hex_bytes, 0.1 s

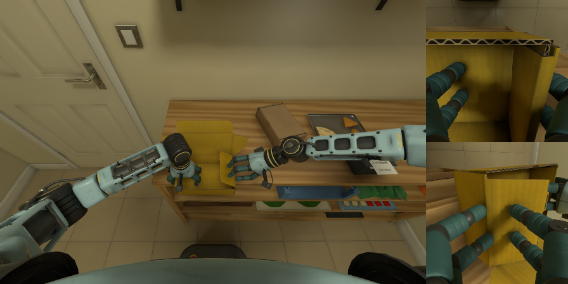R 80 559 267, -72 70 1, -70 -72 0, 24, tips 18 -19 131, 19 21 131, -19 23 132, -19 -11 128. L -109 623 268, -3 100 0, -100 -3 1, 69, tips 18 43 131, 19 -42 131, -19 -43 131, -19 43 131. Base. Head 0 54. Camera 1502, 0 81 58, 100 0 0

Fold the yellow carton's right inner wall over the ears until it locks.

8027F18188CE7FA7FCC2C8008008008007F47FB8007E47F180084B7F48017FA7FE80080080052E800800800800800800800800800800800800800800800800800
